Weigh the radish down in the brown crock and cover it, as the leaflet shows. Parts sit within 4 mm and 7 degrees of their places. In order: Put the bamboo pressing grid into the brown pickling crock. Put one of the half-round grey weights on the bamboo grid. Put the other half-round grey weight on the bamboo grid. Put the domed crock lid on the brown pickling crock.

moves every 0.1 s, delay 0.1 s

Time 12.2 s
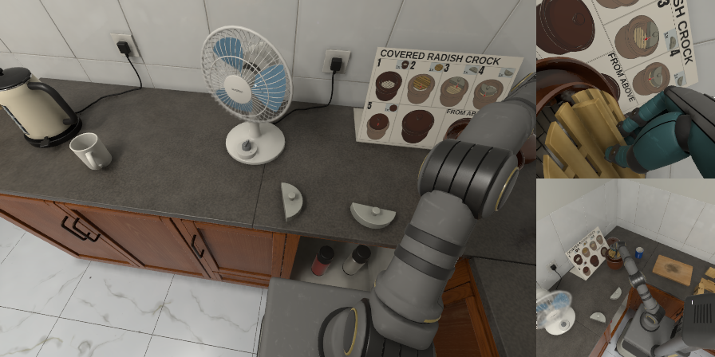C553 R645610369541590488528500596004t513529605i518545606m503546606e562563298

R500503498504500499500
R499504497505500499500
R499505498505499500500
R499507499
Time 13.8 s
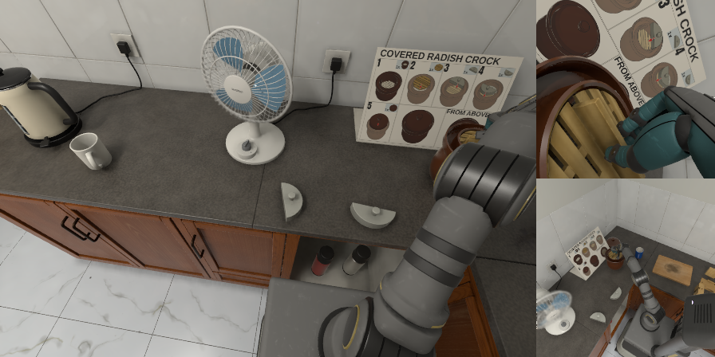C553 R645616368533594497527494596004t513529605i519545606m503546606e565562295

R500500500500501500500
R501501499500497500500t502509497i499493497
R500503500
R500502500500498500500
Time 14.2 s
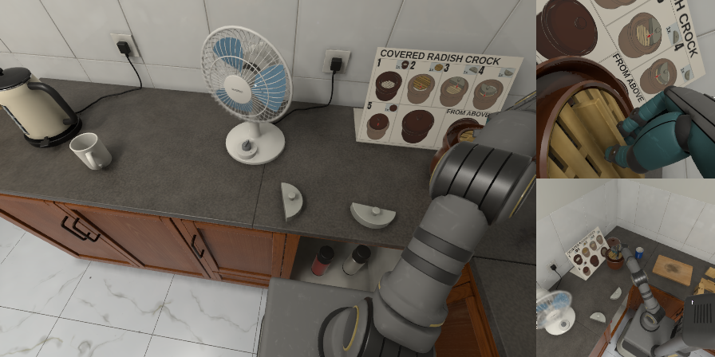C553 R645617368533594496529494595004t513529605i518545606m503546606e564562296

hold
hold
hold
R500507500
R500514500
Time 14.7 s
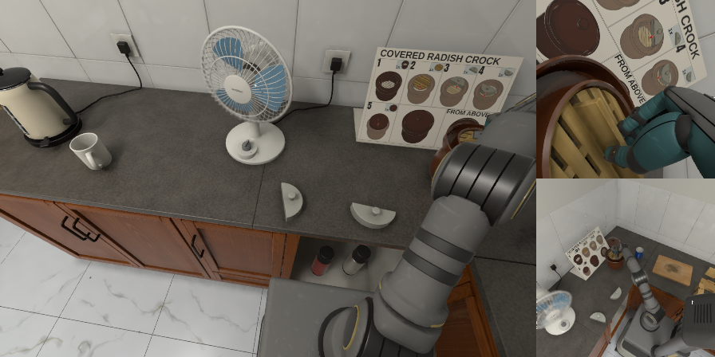C553 R645617368533594496528494596004t513529605i518545606m503546606e565562295

R500521500
R500523500
R500523500
R500522500
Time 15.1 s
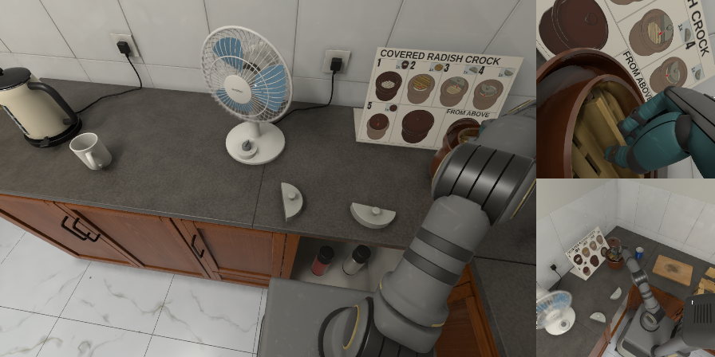C553 R645623368533594496528494596004t513529605i518545606m503546606e566563296

R500518500
R500513500t501507498i499495498
R500507500t500502500i500498500m500499500
R500503500t500499500i500501500m500501500
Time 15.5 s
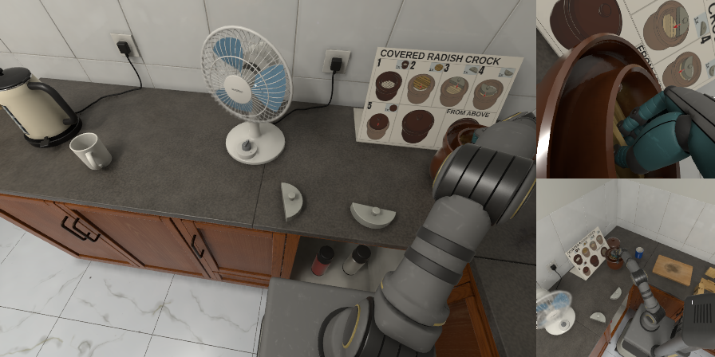C553 R645630368533594496528494596004t513529605i518545606m503546606e567564296

Rt500499500i500501500m500502500
Rt500498500i500504500m500502500
Rt500498500i500504500m500503500
Rt500495499i500509499m500507500
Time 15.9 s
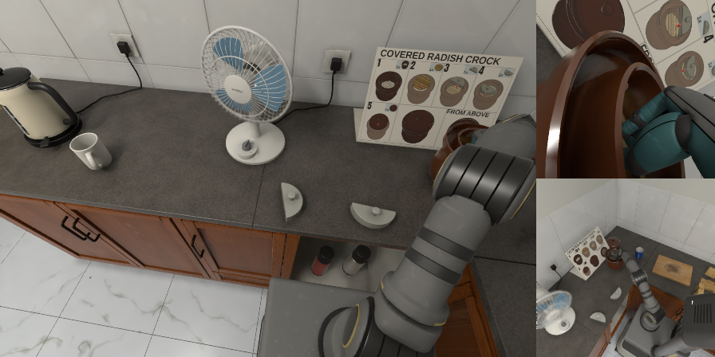C553 R645631368533594496528494596008t513526605i518545606m503548606e567564297

Rt500494499i500515499m500507499
Rt500497500i500511500m500505500
Rt500501500i500504499
Rt500502500m500501500
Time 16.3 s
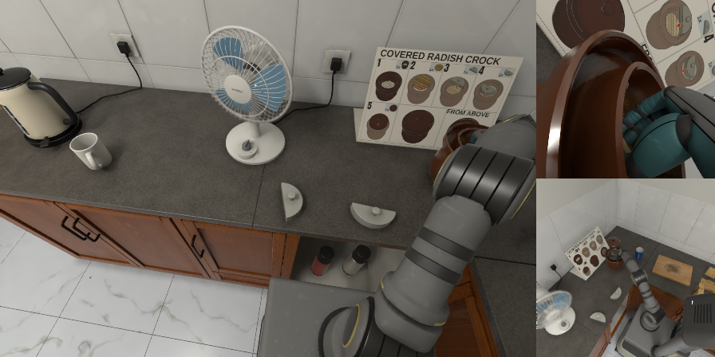C553 R645631368533594496528494596022t513521604i518557606m503555605e567564297

Rt500501500
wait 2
R500490500
R500479500
R500463500
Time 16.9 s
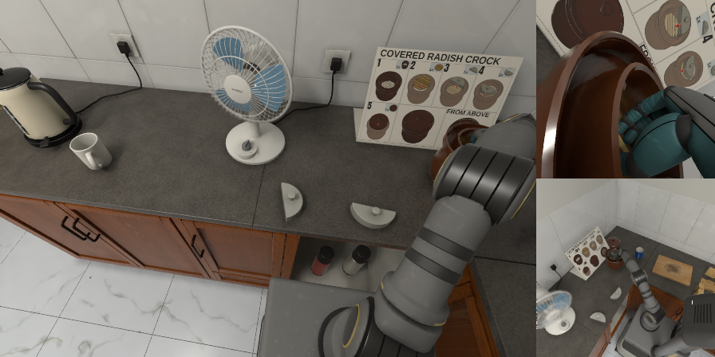C553 R645629368533594496528494596021t513523605i518556605m503556605e567564296

R497456499500501500500t500497500i500503500m500503500
R483461492501507502500t500491500i500508500m500509500
R466475484501514504500t500490500i500510500m500510500e461477490
R452488478502519506500
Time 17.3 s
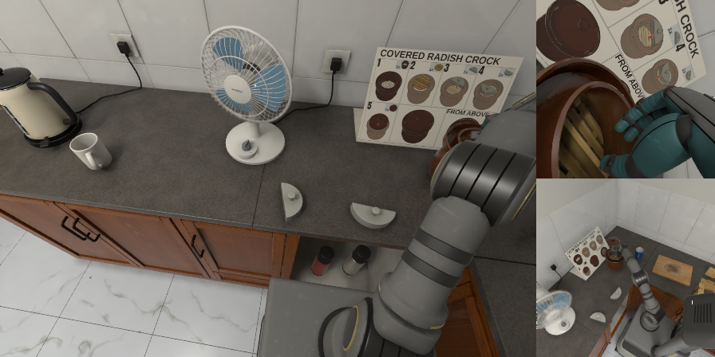C553 R642616367532595496532494595031t513518605i518561605m503561605e563561295

R446495475502522506500
R444498473502523507500
R444500473502523507500
R444500473502523507500
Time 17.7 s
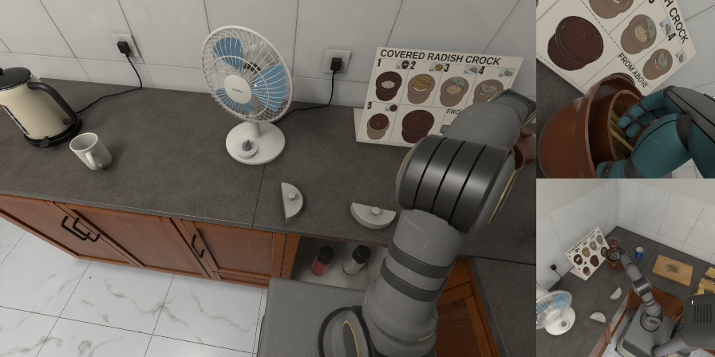C553 R624614358523597492555494583041t513512605i518566605m503566605e546552288

R444502473502523506500e452493476
R445506473503523506500e450499479
R447510474503523505500
R450516475504523505500
